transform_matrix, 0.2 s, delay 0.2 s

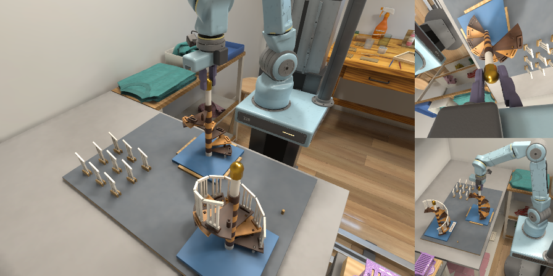R 462 -41 285, 0 0 -100, 99 -15 0, 22. Base. Camera 939 286 566, -63 -45 -64, -57 82 -1
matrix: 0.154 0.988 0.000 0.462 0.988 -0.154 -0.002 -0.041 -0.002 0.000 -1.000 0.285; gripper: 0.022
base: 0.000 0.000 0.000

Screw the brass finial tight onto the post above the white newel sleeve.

matrix: 0.823 0.568 -0.005 0.466 0.568 -0.823 -0.006 -0.034 -0.008 0.002 -1.000 0.285; gripper: 0.000
